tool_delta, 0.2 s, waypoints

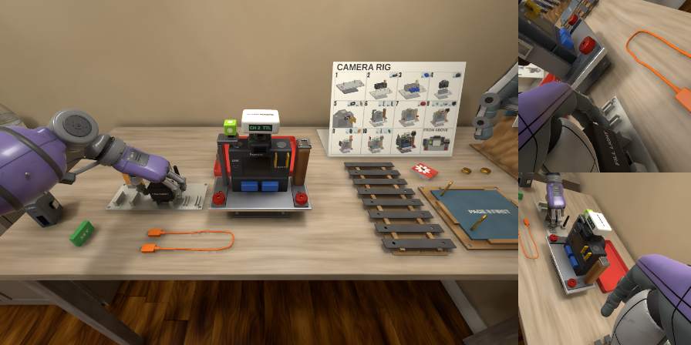R 272 119 199, 0 100 0, -64 0 76, 22, tips 15 21 124, 15 72 125, 6 43 74, -10 40 66. L -248 397 397, -1 97 25, -100 -1 0, 72, tips 15 -3 124, 24 -90 125, 6 -91 125, -10 -40 66. Base. Head 0 40. Camera 439, 0 64 77, 100 0 0

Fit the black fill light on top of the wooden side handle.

R500500500500500500501t500500500i500500500m500500500r500500500 L500500500500500500492t500495500i500506500m500504500r500500500 B500500500
